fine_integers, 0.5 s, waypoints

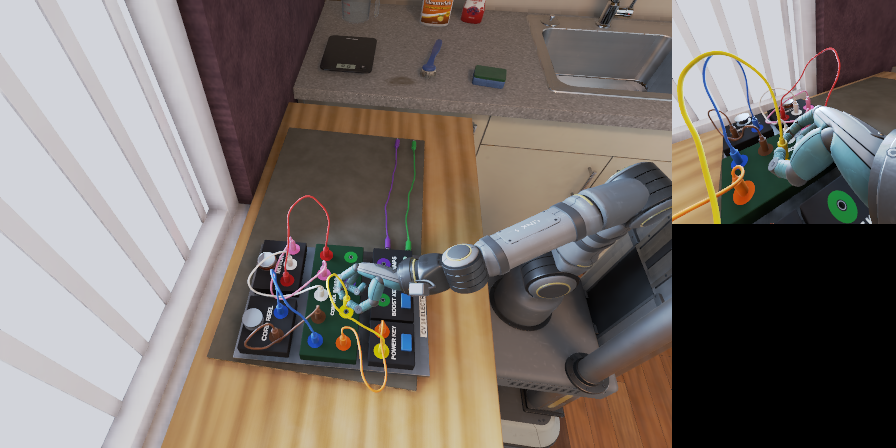R 482 191 980, 57 57 -58, 71 -70 1, 2, tips 15 29 90, 16 49 92, 5 37 53. Base. Camera 448 507 1623, 9 -61 -79, -99 -14 -1
48173,19063,98025,-23259,-9792,-12012,154,1513,2882,8972,1559,4855,9186,548,3739,5300,0,0,0

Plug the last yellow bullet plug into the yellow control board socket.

48185,19250,97121,-23337,-9791,-11989,32,1522,3339,8801,1636,4308,8888,551,3741,5291,-3,0,0
